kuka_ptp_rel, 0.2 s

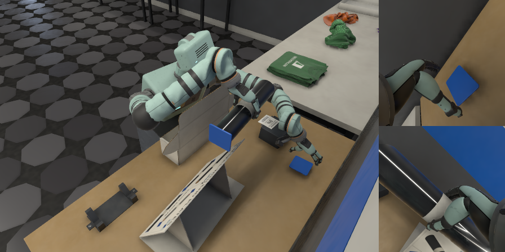R joints 132 55 -58 88 130 -114 94, 546 -50 1156, -3 14 -99, 97 23 0, 60, tips 13 2 105, 17 74 105, 4 75 105. L joints 94 43 -51 75 79 -118 90, 712 191 875, -6 25 -97, -97 -23 0, 81, tips 13 17 99, 18 -95 100, 3 -96 102. Torso joints 105. Base. Camera 933 -601 1705, -57 45 -69, 63 78 -1

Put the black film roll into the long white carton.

R: GRIP(45.1)
L: PTP_REL {A1 -0.17, A2 -0.09, A3 -0.07, A4 -0.09, A5 -0.30, A6 0.32, A7 -0.10}
